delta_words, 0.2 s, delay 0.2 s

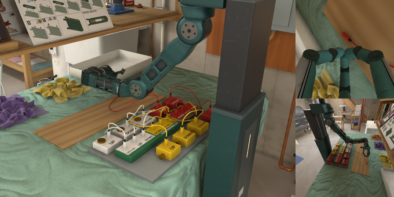R -162 668 1606, 28 73 63, -38 69 -62, 2, tips 0 -11 149, 7 4 148, -7 4 149. Base. Camera 1549, 1 42 91, 100 -2 0

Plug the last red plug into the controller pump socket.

R right 1 down 19 away 2 tipright 4 open 14t500495503i507504504m493504504 B500500500
